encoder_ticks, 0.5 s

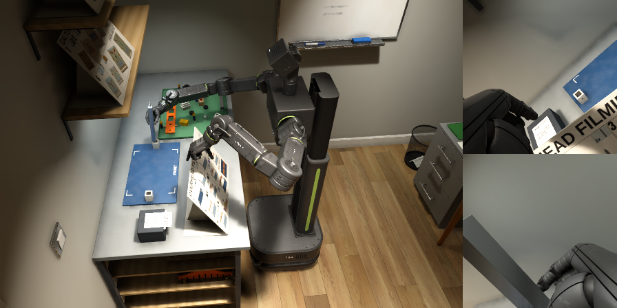R joints 63 32 -58 53 137 -37 4, 712 -136 172, 3 97 -22, 100 -3 0, 7, tips 12 25 104, 13 53 105, 6 38 53, -9 36 47, -18 35 43. L joints 134 73 -106 118 87 -81 45, 468 301 324, 0 0 -100, -100 0 0, 60, tips 13 11 103, 13 -88 104, 5 -37 62, -9 -34 55, -18 -33 51. Torso joints 691. Base. Camera 410 1396 1386, -5 -72 -69, -100 8 -2
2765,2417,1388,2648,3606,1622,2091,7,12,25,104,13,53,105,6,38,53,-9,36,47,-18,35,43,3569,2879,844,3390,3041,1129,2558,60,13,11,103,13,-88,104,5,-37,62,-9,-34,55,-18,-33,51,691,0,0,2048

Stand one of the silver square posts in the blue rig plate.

2757,2452,1356,2718,3618,1680,2113,0,15,37,100,15,41,101,6,37,53,-9,36,47,-18,34,43,3570,2879,844,3390,3041,1129,2558,60,13,10,103,14,-89,104,5,-37,62,-9,-34,56,-18,-33,51,691,0,0,2048
